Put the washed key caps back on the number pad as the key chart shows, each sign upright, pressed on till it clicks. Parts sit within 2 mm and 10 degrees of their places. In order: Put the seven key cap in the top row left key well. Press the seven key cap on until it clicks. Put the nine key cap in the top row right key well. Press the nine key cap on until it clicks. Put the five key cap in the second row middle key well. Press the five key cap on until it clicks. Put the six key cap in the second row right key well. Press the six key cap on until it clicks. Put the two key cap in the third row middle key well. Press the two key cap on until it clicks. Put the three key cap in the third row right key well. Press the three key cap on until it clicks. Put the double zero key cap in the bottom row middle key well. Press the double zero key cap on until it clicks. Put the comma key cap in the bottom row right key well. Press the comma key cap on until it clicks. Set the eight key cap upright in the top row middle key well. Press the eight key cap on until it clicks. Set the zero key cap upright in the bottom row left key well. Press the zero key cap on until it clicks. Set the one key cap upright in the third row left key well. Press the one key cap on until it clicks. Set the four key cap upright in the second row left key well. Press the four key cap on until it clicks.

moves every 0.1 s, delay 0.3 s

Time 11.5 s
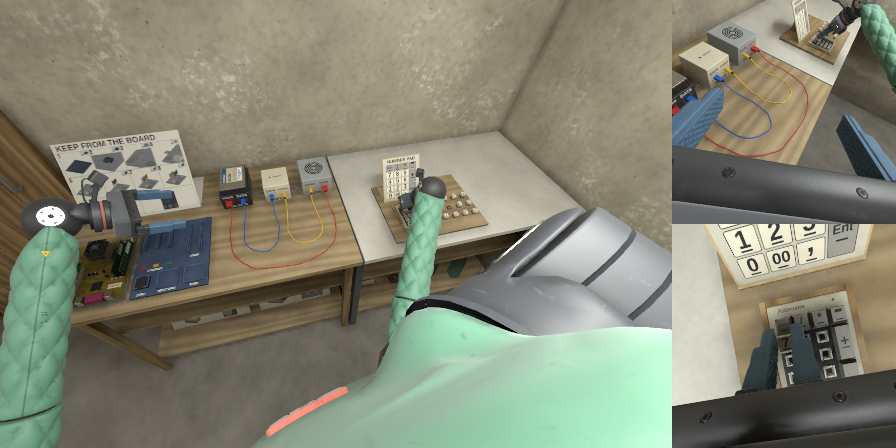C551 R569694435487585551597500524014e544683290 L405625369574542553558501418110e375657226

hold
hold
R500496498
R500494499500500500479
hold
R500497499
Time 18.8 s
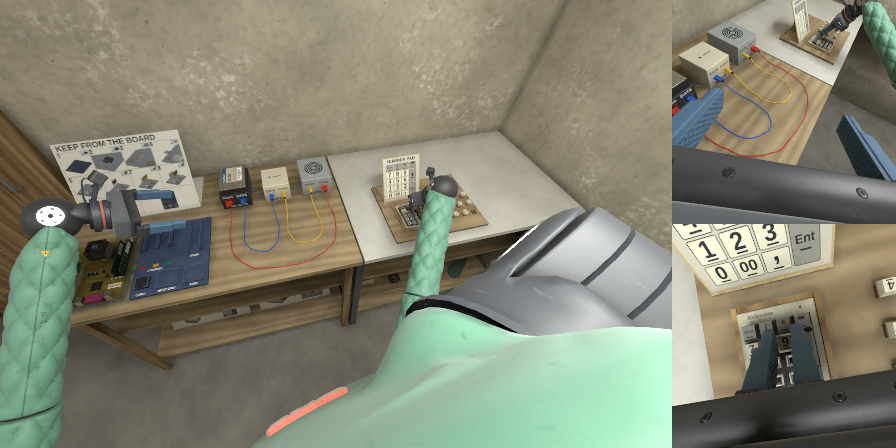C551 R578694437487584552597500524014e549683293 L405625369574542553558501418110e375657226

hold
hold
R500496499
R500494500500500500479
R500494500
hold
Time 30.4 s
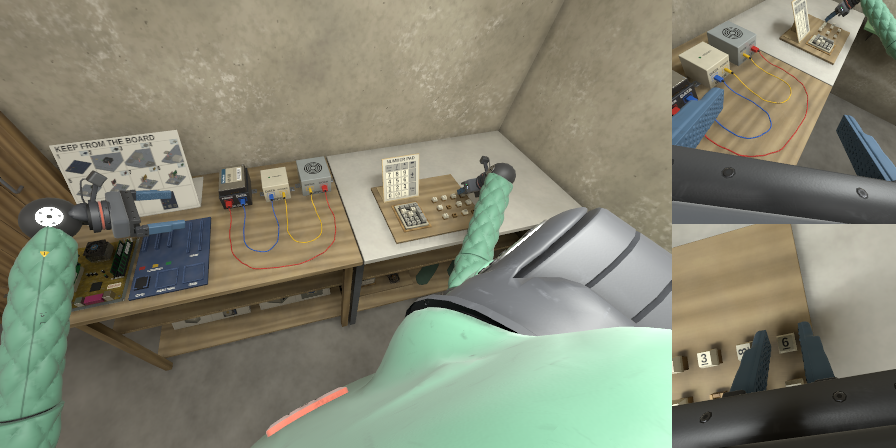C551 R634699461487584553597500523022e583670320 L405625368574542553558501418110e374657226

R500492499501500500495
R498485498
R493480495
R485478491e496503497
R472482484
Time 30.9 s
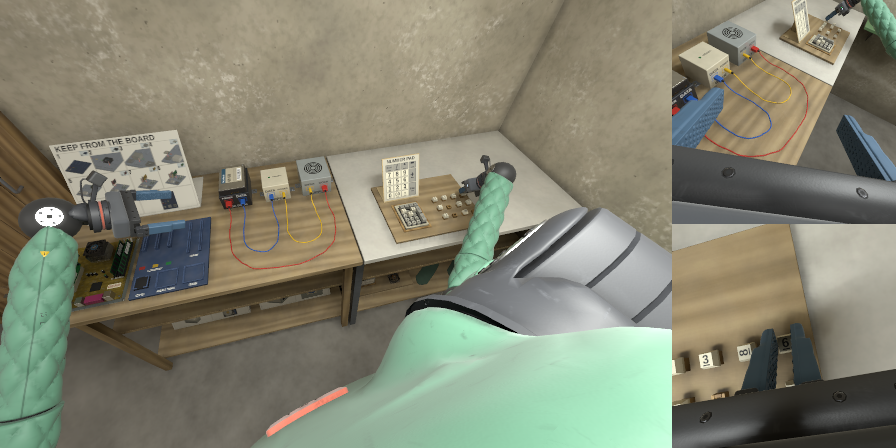C551 R634696461487583554597500523014e583670320 L405625368574542553558501418110e374657226

R460486478
R454493475
R454496476e473512478
R454499476e474511477
R455499476e473510478
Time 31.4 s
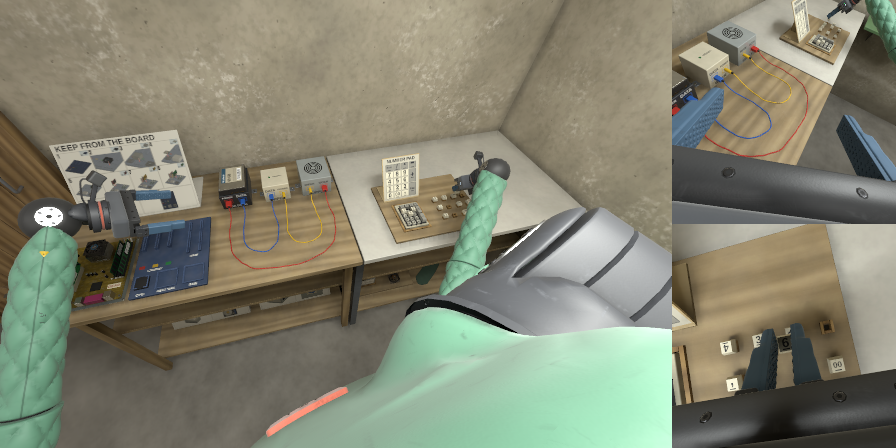C551 R618689452487583554597500523014e574676312 L405625368574542553558501418110e374657226

R454499475
R454498475
R455499476e471507478
R458500478e475505479
R468501482
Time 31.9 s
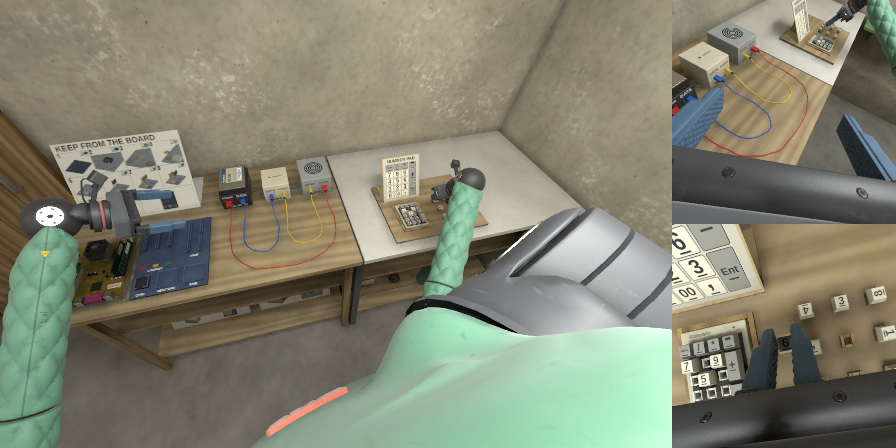C551 R595689440487583554597500523014e559681298 L405625369574542553558501418110e375657226

R475501487
R488501493
R496499497
hold
hold
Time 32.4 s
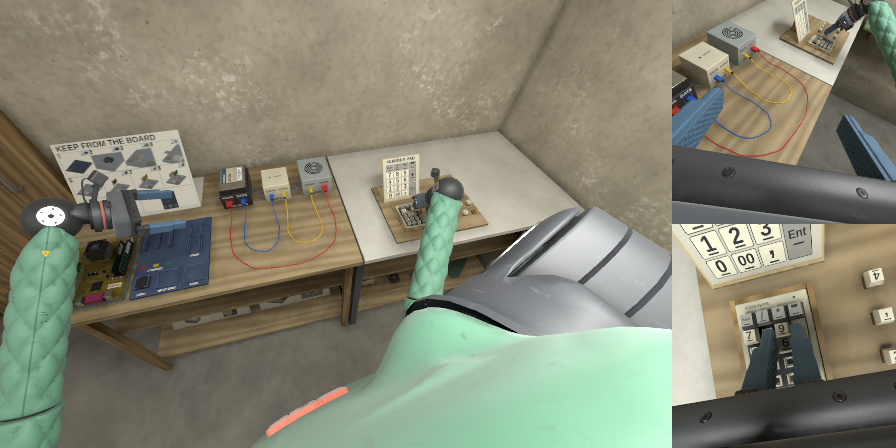C551 R580690433487583554597500523014e550683289 L405625369574542553558501418110e375657227

R500506499
R500512498
R500512498
R500506498500500500510
R500502499500500500507
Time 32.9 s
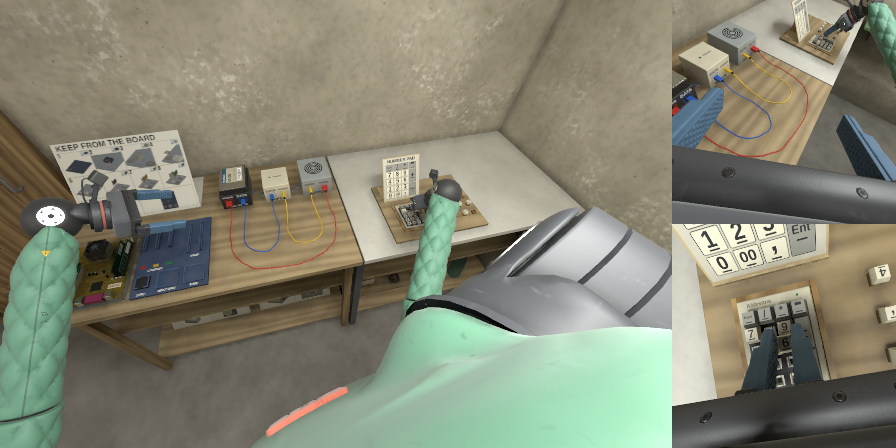C551 R579693433487583554597500523014e549684288 L405625369574542553558501418110e375657226

hold
hold
hold
R500496499
R500494499500500500479
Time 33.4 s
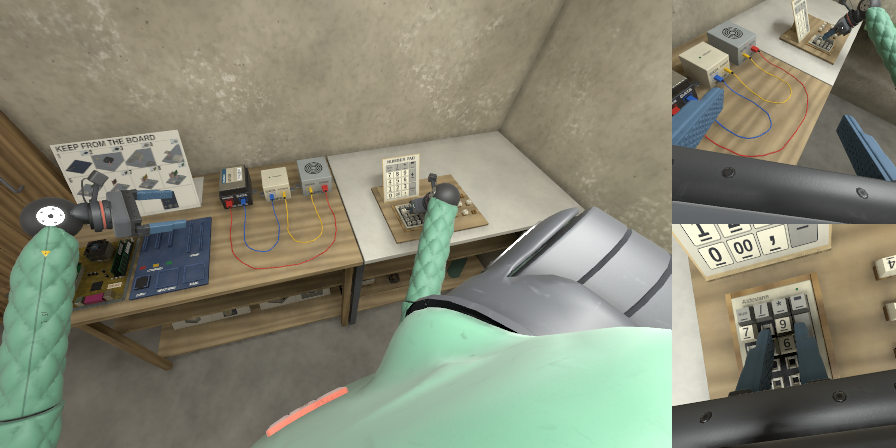C551 R579695433487583554597500523021e548684288 L405625369574542553558501418110e375657227

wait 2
R500498498
hold
R500502499e503500501
R500506499
R500508499
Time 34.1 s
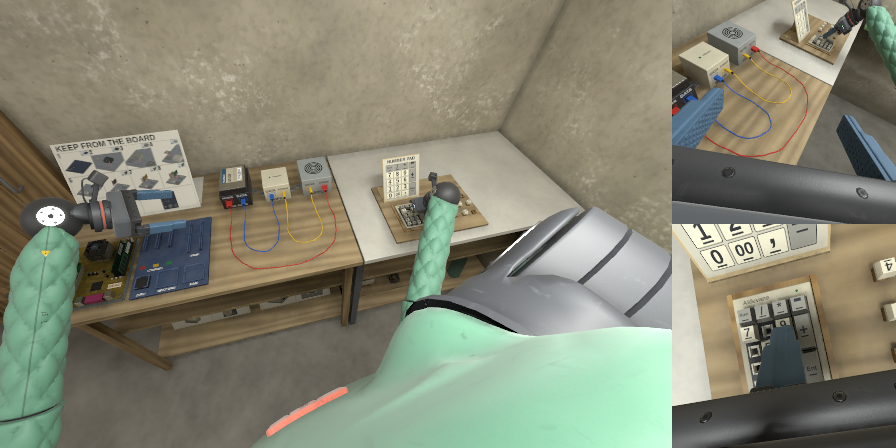C551 R579694433487583554597500523000e549684288 L405625369574542553558501418110e375657227

R500510498
R500511498
hold
hold
hold
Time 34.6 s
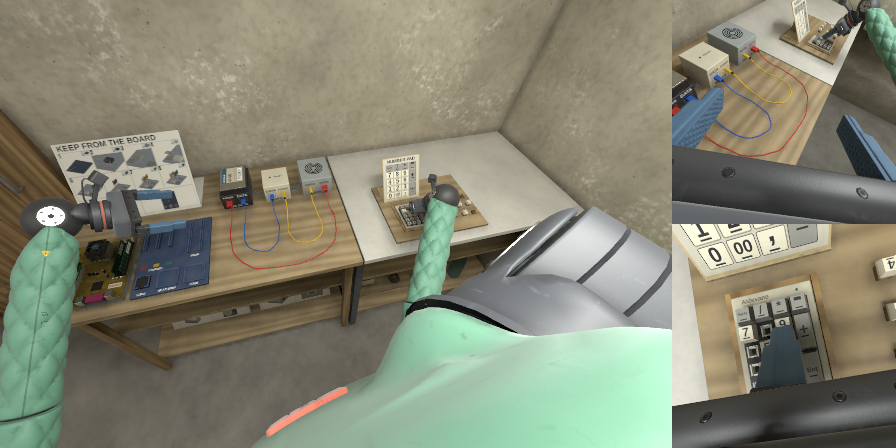C551 R580696434487583555597500523000e549684288 L405625369574542553558501418110e375657228

R500499499
R502490499498499500528
R510485499
R520486498499500500500
R533490496498500500500e522498510
R544493495498500499500e529497510
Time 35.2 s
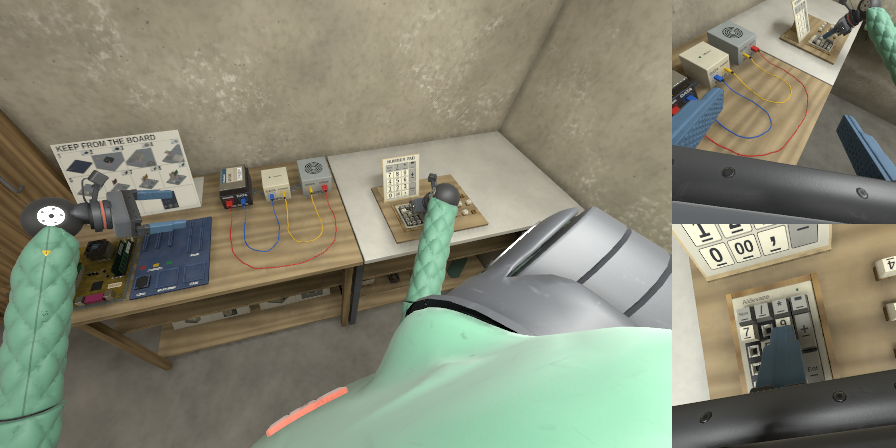C551 R580693433487583554597500524010e550683289 L405625369574542553558501418110e375657227

R550498496498500499500e531496510
R548503497e528496509
R537507498498500500500e522497507
R526508497
R513504498
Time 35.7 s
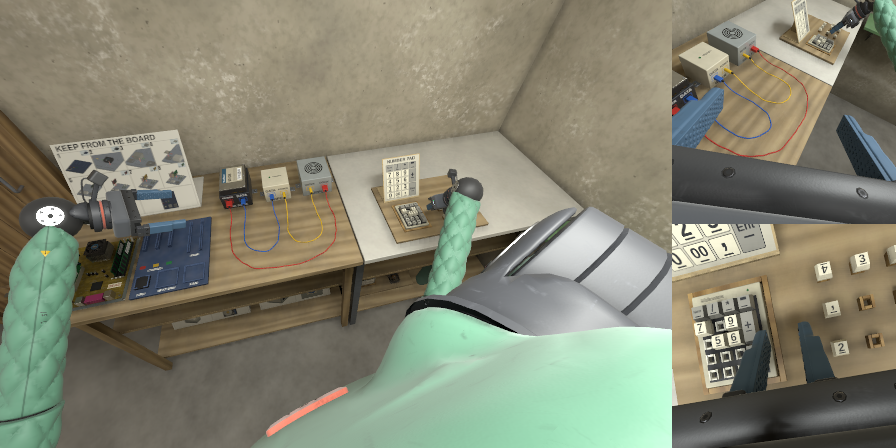C551 R600691432487585551597500524028e564682292 L405625369574542553558501418110e375657227

hold
hold
hold
hold
hold
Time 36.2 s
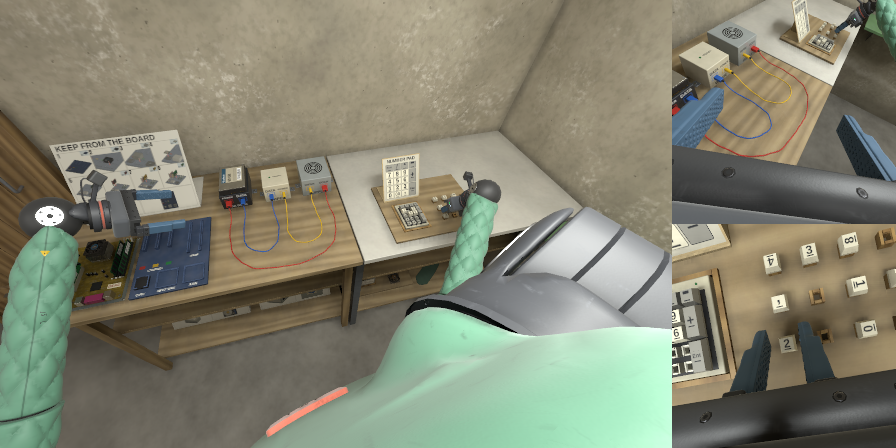C551 R609694431487586550597500524028e568682293 L405625369574542553558501418110e375657226

R500505499
R500511498
R499511498
R500506498
R500501499
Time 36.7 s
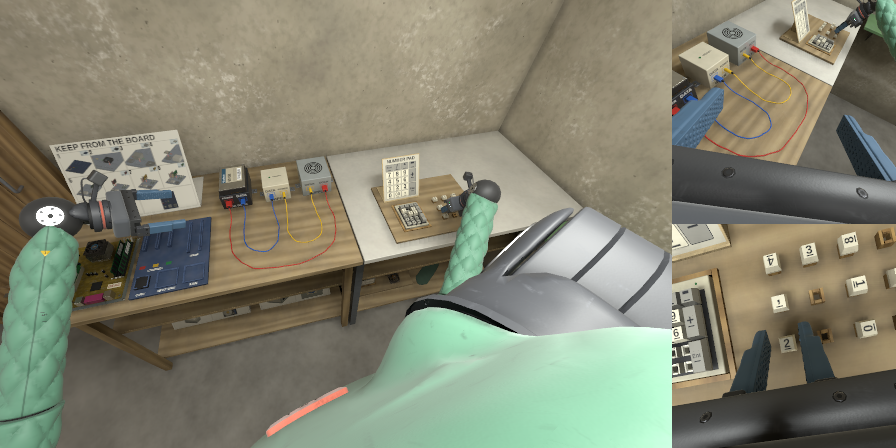C551 R609696431487586550597500524028e567682292 L405625369574542553558501418110e375657227

R500499499
R500498499500500499482
hold
hold
hold
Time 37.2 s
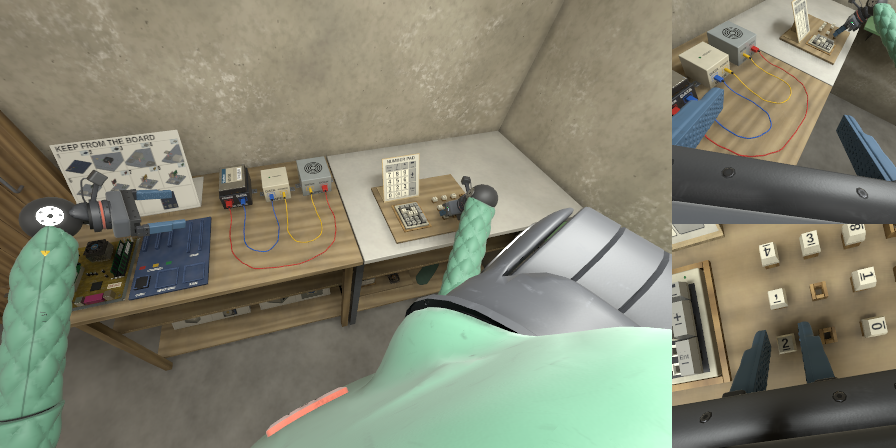C551 R609699431488586550597500524028e567682292 L405625369574542553558501418110e375657227

R500497499
R500492499501500500495
R498485499
R491480497e498499504
R482479496e493500503
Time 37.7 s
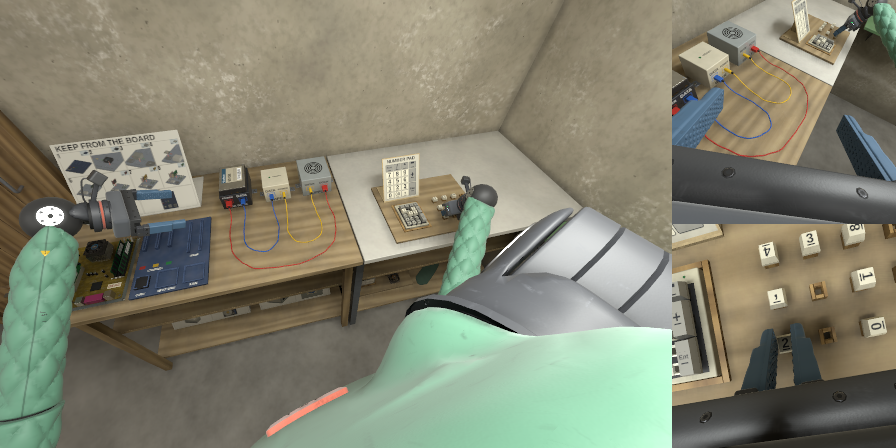C551 R609697431488586550597499524014e567682292 L405625369574542553558501418110e375657226

R466482494e482502499
R451487493e472503495
R443494492e467504491
R444498491e466503491
R456501493500500501500e472502493
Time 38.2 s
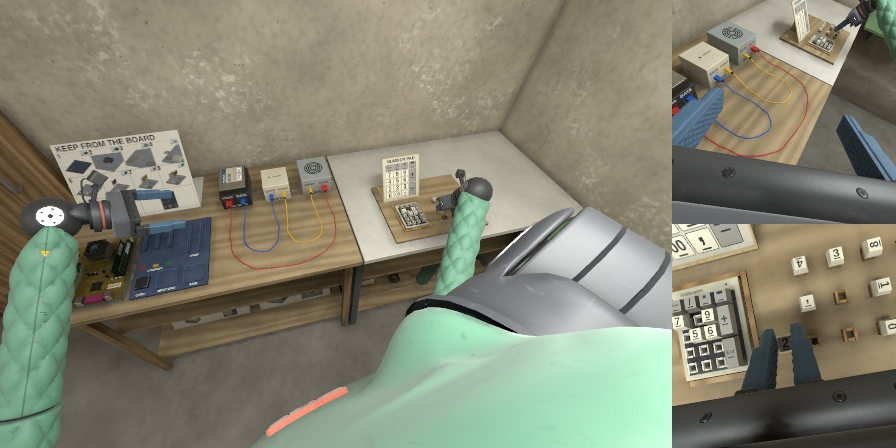C551 R596690430488586550597499524014e560683290 L405625369574542553558501418110e375657226

R469500495e480500496
R484501497
hold
hold
hold
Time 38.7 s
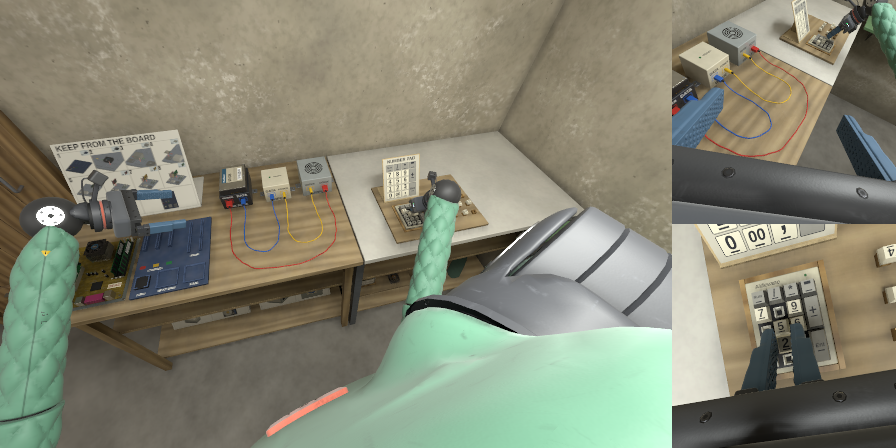C551 R576690427488586550597500524014e549684285 L405625369574542553558501418110e376657227

R500505499
R500511498
R500512498
R500508498500500500510
R500503499500500500507
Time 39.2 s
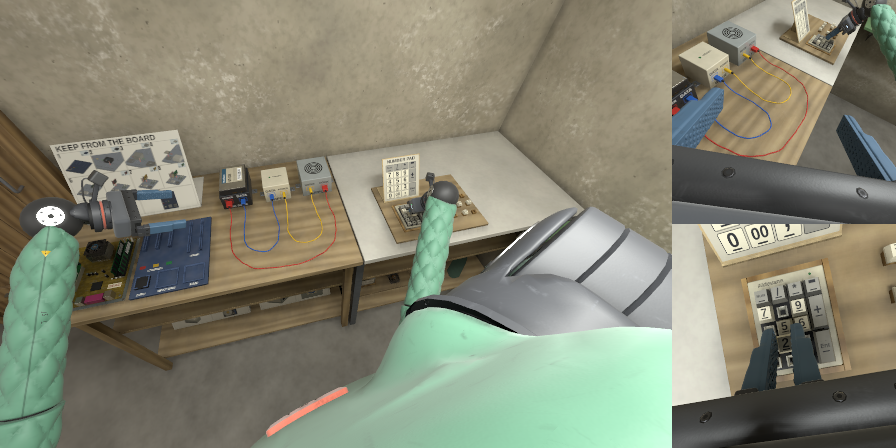C551 R576693427488586550597500524014e548684284 L405625369574542553558501418110e375657227

hold
hold
R500497499
R500495499
R500494499500500500479
hold
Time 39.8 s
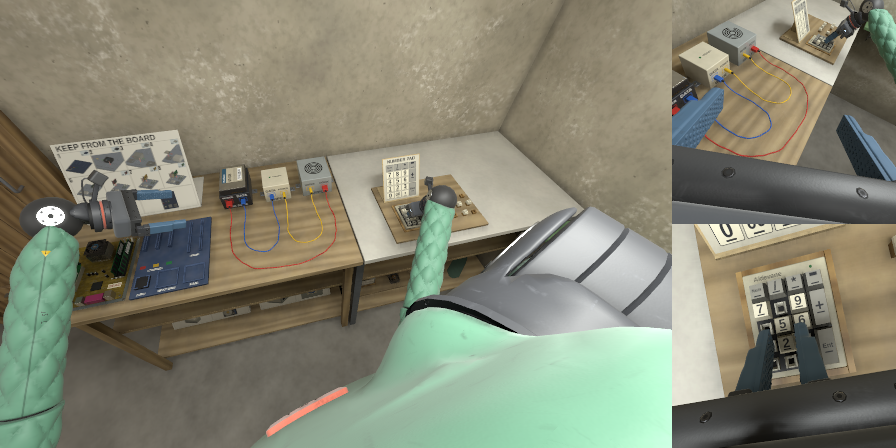C551 R576695427487586550597500524021e548684284 L405625369574542553558501418110e375657227

R500497499
hold
hold
R500502499
R500506499
R500509498e501500499
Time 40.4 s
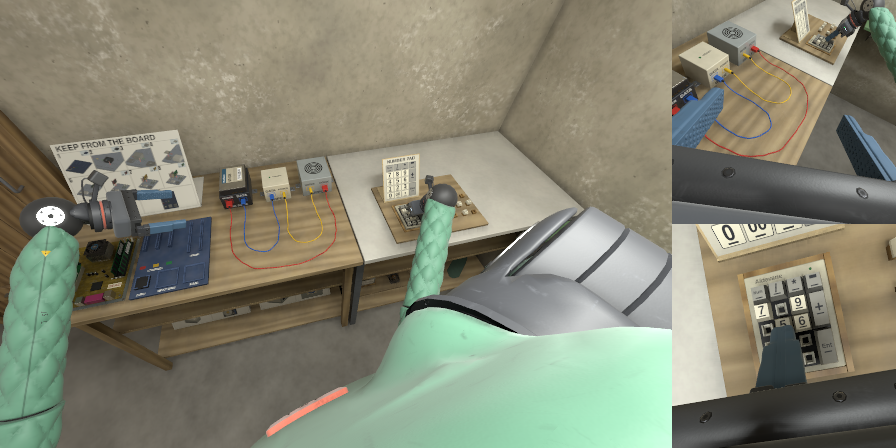C551 R576694427487586550597500524000e548684284 L405625369574542553558501418110e375657227

R500510498e501500498
R500511498e500501500
hold
hold
hold
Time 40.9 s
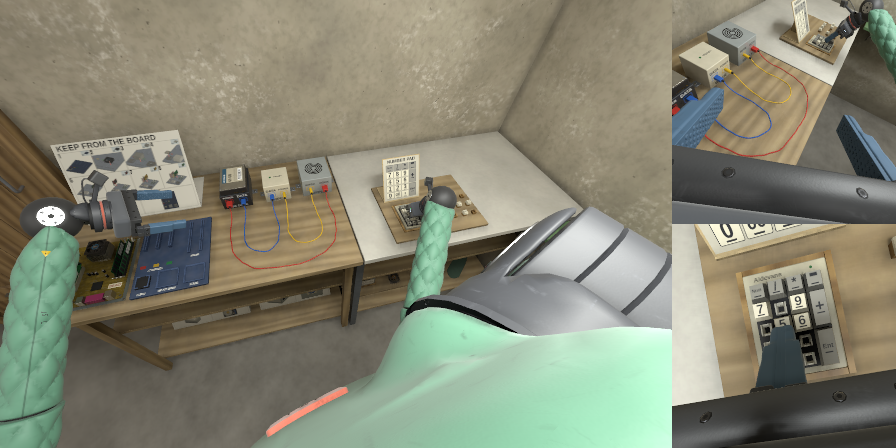C551 R576696428488585551597500524000e548684284 L405625369574542553558501418110e375657227

R500500499
R502490500498500500528
R508485504
R515485510
R525490517e518495525
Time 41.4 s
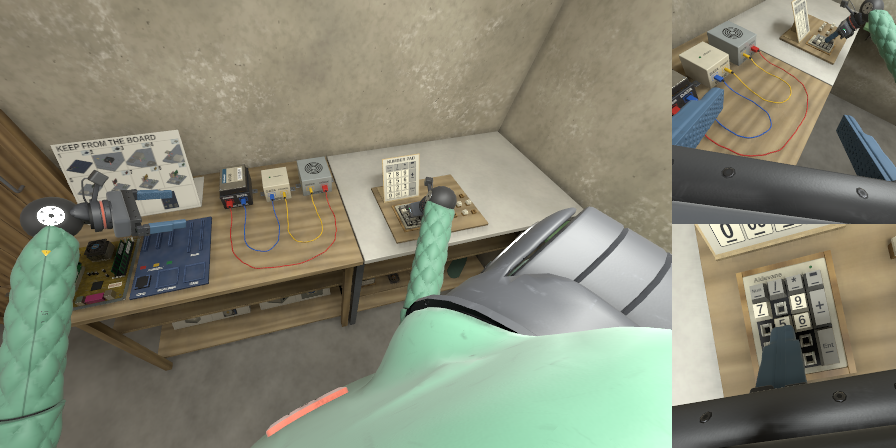C551 R576694428488586550597500524000e548684284 L405625369574542553558501418110e375657227

R534493523501500500500e524494529
R538496527e525493532
R539498528e524492533
R538498528501500500500e524490533
R537498527e523489531
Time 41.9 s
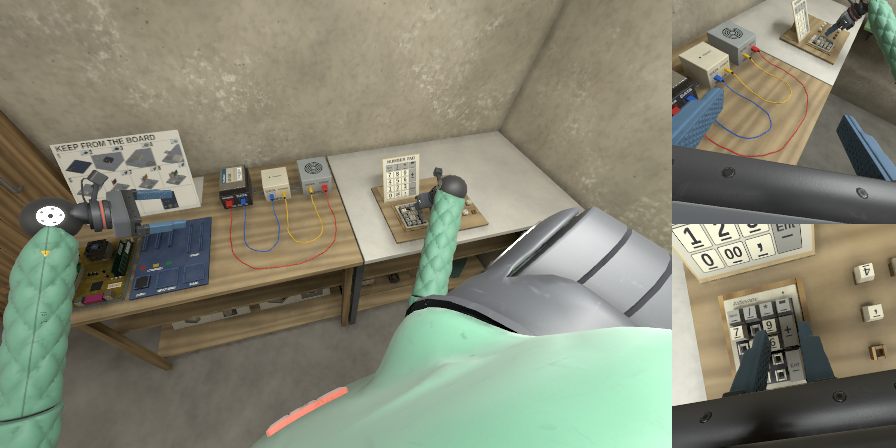C551 R588690436488585550597500524028e558682296 L405625369574542553558501418110e375657227

R536500526e522489529
R533502524501501500500e520489527
R527506519
R520507513501500500500
R510504505
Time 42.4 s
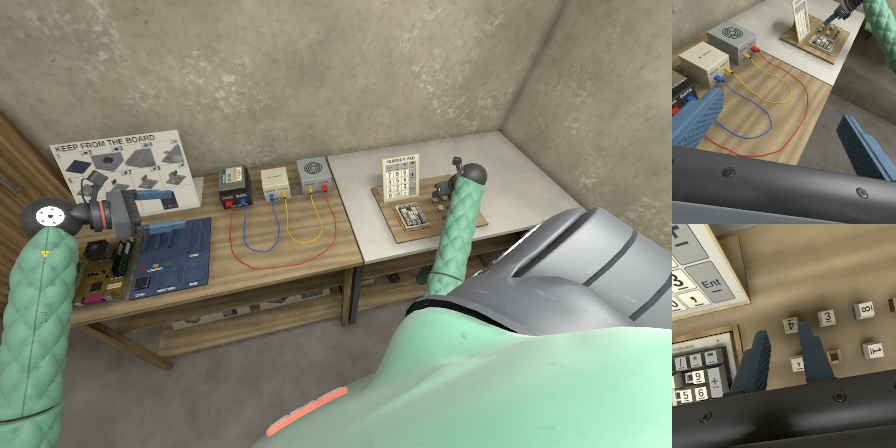C551 R607691451487585551597500524028e570677310 L405625368574542553558501418110e375657226

R504499501501500500500
hold
hold
hold
R499499499
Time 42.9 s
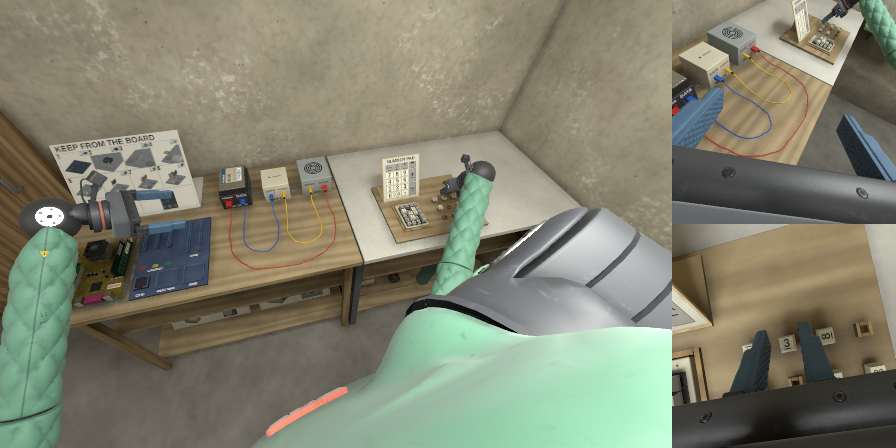C551 R614694456487584552597500524028e572675314 L405625368574542553558501418110e374657226

hold
R498499499
hold
hold
hold
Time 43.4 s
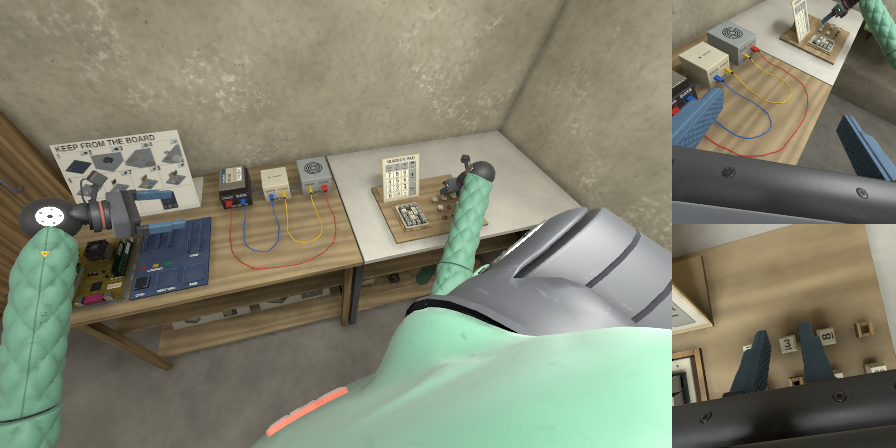C551 R614694456487584552597500524028e572675314 L405625368574542553558501418110e375657226

R500505498
R500511498
R500511498
R500505499
R500501499
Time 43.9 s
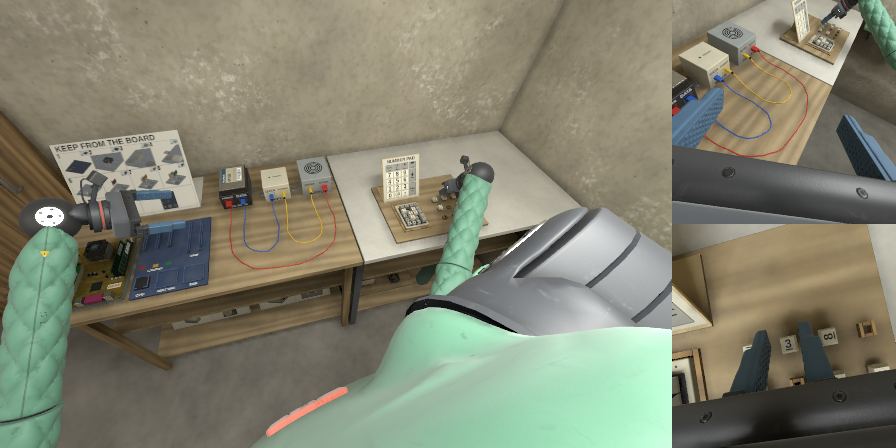C551 R614697456487584552597500524028e572676313 L405625368574542553558501418110e375657226

hold
hold
R500498499500500500482
hold
hold
hold
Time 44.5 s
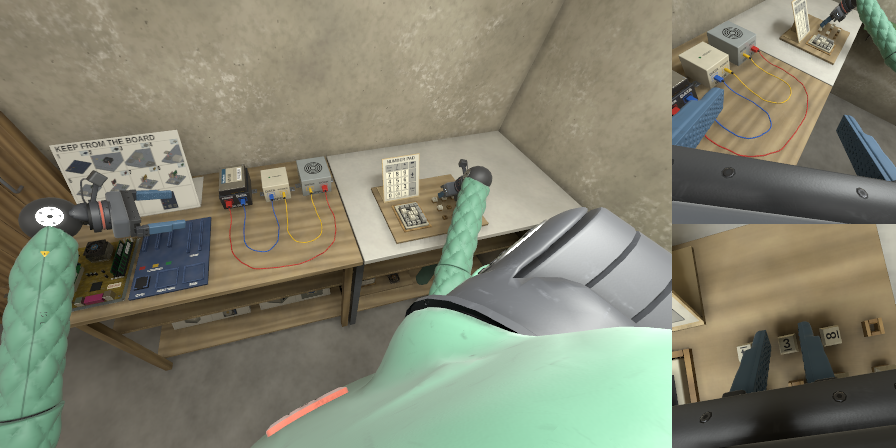C551 R614699456487584552597500524028e571676313 L405625368574542553558501418110e375657226

R500494498
R500488498500500500494
R497482496
R491478491e497501498
R479480482e490506489
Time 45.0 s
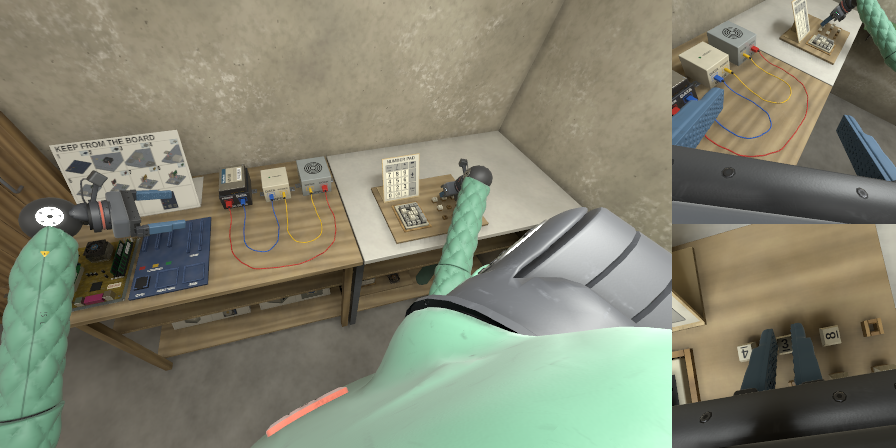C551 R614696456487585552597500524015e572676313 L405625368574542553558501418110e375657226

R467484472e481510478
R459490465e473512471
R457494463e471511468
R458498464e471510468
R459501465e471509468
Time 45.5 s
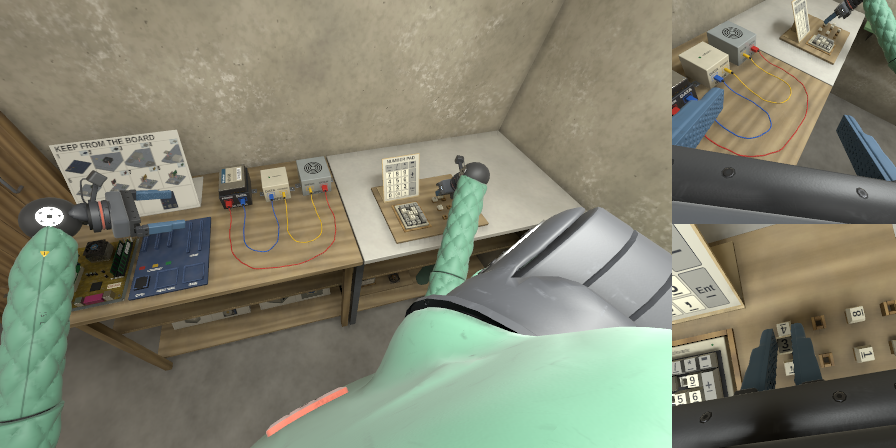C551 R601689445488584552597500524015e564680304 L405625368574542553558501418110e375657226

R465502470e475506473
R472502477e480504478
R483501485
R493499493
hold
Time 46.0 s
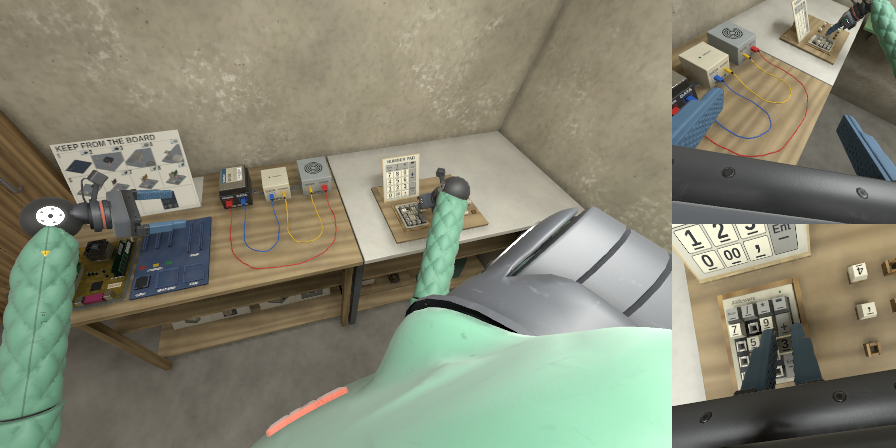C551 R582690430487584552597500524015e552684288 L405625369574542553558501418110e375657227

R500499499
hold
hold
hold
R501497498
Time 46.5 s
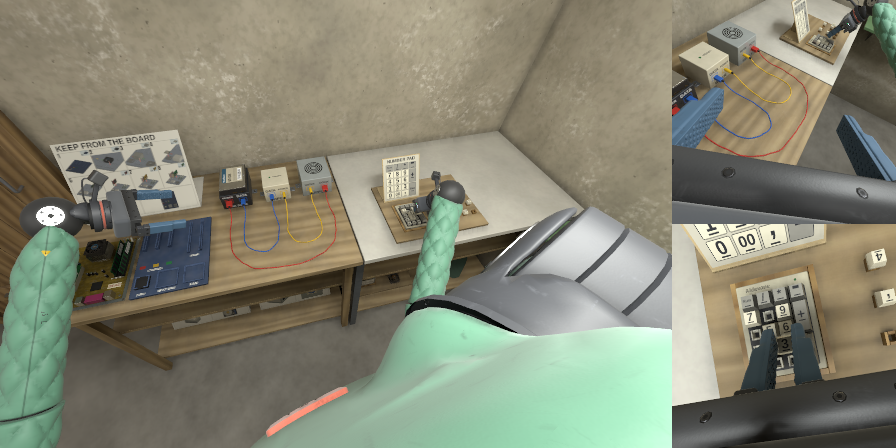C551 R580690428487585552597500524015e550684286 L405625369574542553558501418110e375657227

hold
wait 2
R500505499
R500512499
R500512499
R500506499501500500510
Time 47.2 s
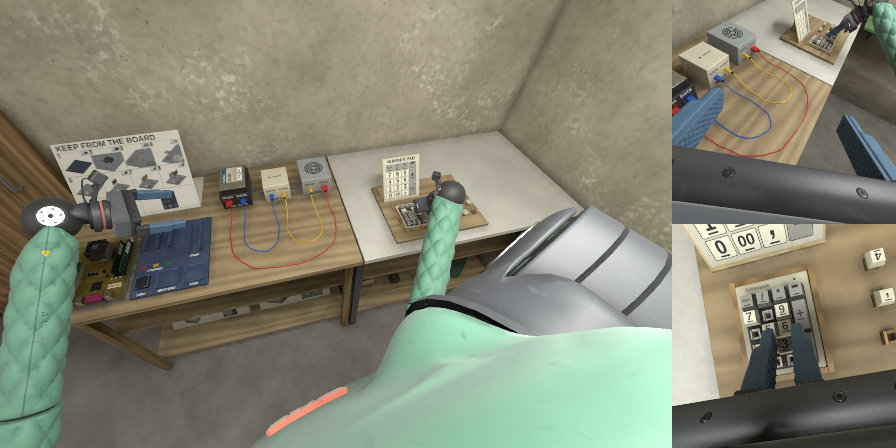C551 R581691428487585552597500524015e550684286 L405625369574542553558501418110e375657227

R500502499501500500506
hold
hold
hold
R500496498
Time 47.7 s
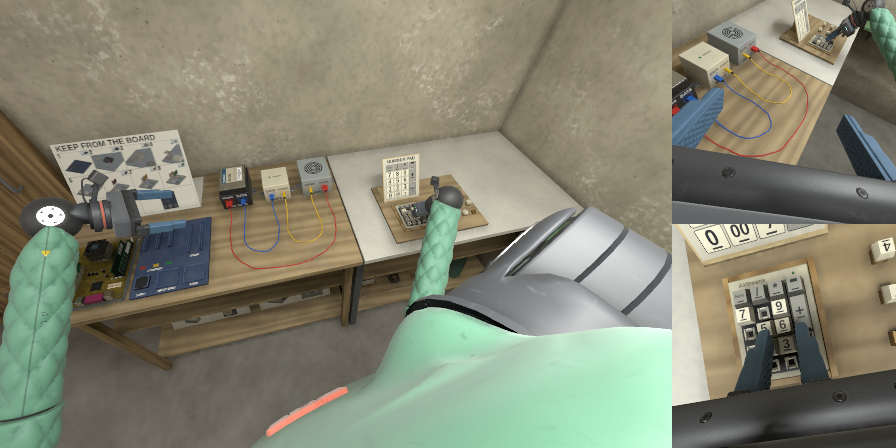C551 R581695428487584552597500524021e550684284 L405625369574542553558501418110e375657227

R500494498500500500479
hold
hold
hold
hold
R500502499
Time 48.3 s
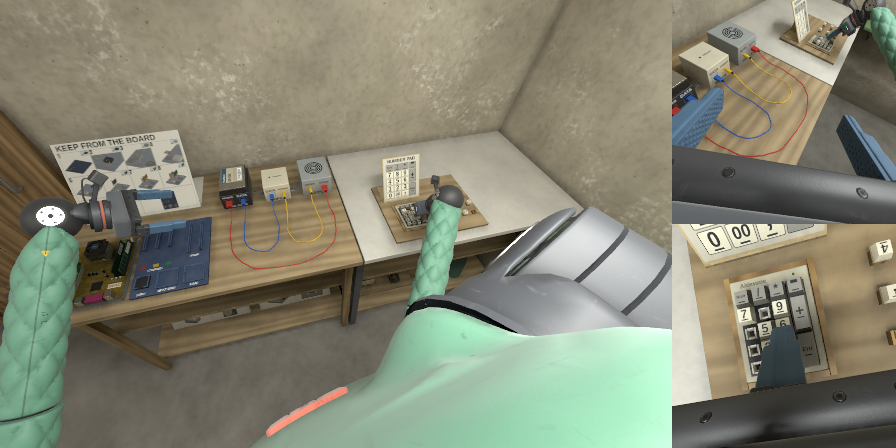C551 R581694428487584552597500524000e550684285 L405625369574542553558501418110e375657227

R500506499
R500508498
R500510498e501500499
hold
R500510499
hold
R500510499498500500500
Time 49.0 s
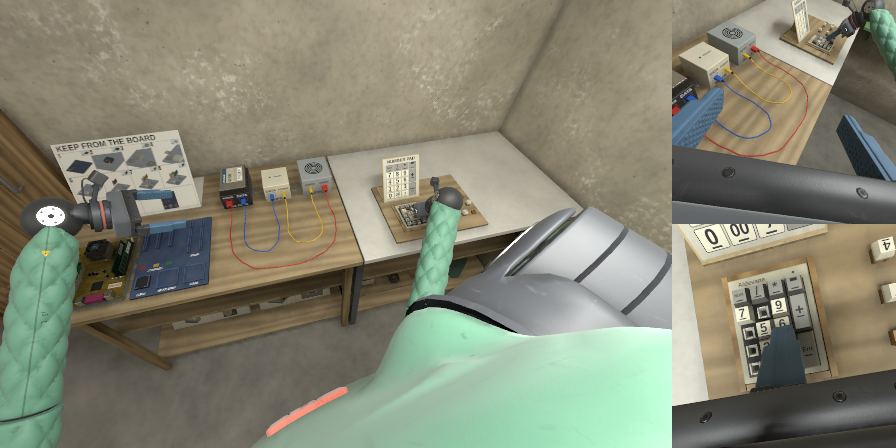C551 R581696429487584553597500524000e550684284 L405625369574542553558501418110e375657227

R500508499
R500499499
R501490499498500500528
R509485502
R519485505e514497515
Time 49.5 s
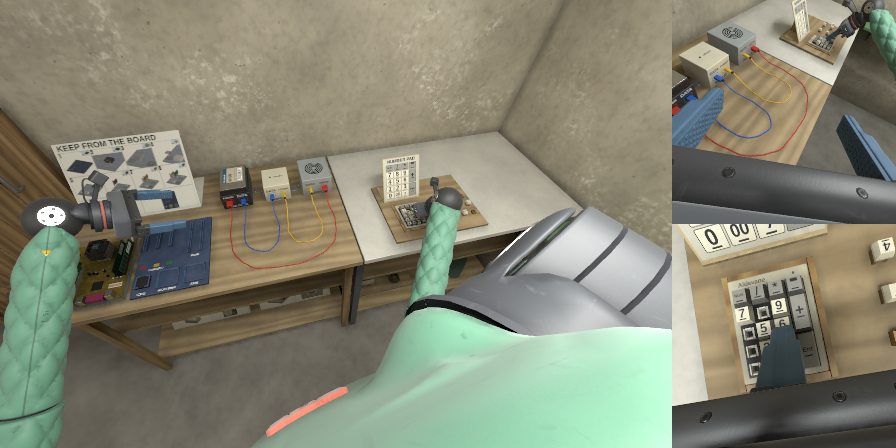C551 R581695429487584553597499524000e550684285 L405625369574542553558501418110e375657227

R531489510e523496520
R541493514e527495524
R547495517e529494527
R546498517e528492525
R547498517e529491525
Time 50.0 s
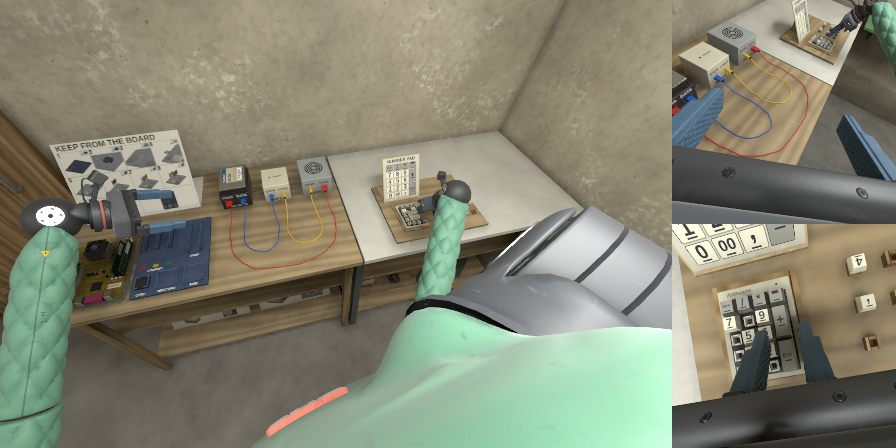C551 R590691432488585552597500524028e559683292 L405625369574542553558501418110e375657227

R546498516e529490525
R546498516e529490525
R546498516e528488525
R544500515e527487524
R541503514e525487522
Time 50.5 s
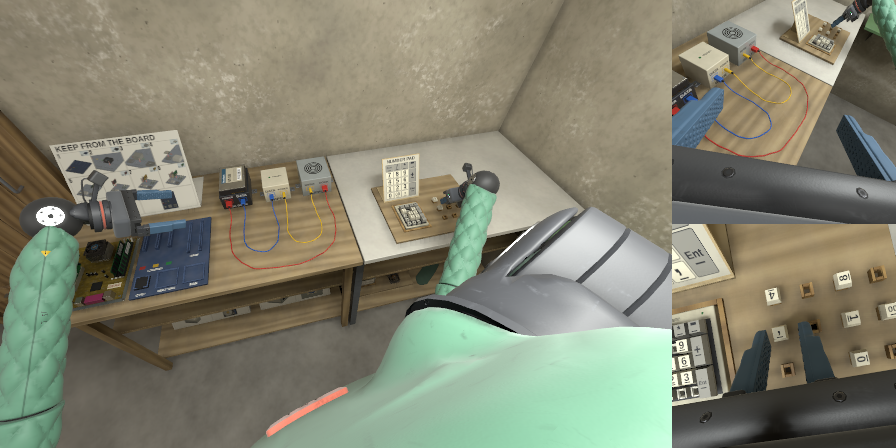C551 R614690441487585552597500524028e574678303 L405625369574542553558501418110e375657226

R534506511
R524507508
R512504503
hold
hold
